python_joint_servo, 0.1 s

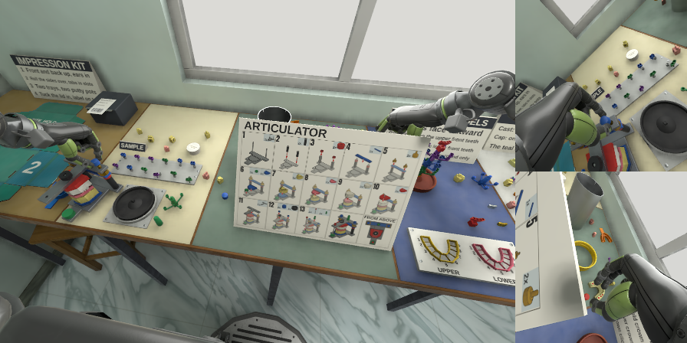R joints 98 50 -106 75 119 -50 -37, 584 -253 141, 0 0 -100, 61 79 0, 23, tips 15 28 124, 24 66 125, 6 66 125, -10 40 66, -22 40 59. L joints 56 99 -66 105 94 -43 -1, 411 493 131, 0 -1 -100, -99 13 0, 4, tips 16 -34 124, 16 -60 126, 7 -45 63, -10 -43 56, -22 -42 51. Torso joints 444. Base. Camera 98 14 559, 63 11 -77, 17 -98 0
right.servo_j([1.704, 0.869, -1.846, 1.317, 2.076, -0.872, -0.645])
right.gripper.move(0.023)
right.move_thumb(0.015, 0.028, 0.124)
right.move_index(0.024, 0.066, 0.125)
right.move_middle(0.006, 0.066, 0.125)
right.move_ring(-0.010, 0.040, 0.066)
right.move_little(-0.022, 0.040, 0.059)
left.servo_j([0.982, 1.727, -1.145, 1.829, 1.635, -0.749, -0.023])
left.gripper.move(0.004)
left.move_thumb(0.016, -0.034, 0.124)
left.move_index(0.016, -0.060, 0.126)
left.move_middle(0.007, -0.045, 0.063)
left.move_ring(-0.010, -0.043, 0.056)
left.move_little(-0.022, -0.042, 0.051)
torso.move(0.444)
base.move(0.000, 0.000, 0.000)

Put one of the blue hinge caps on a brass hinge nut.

right.gripper.move(0.024)
right.move_little(-0.021, 0.040, 0.059)
left.servo_j([0.978, 1.729, -1.148, 1.837, 1.615, -0.737, -0.010])
left.gripper.move(0.000)
left.move_thumb(0.018, -0.046, 0.121)
left.move_index(0.017, -0.049, 0.122)
left.move_ring(-0.011, -0.042, 0.056)
left.move_little(-0.021, -0.041, 0.051)
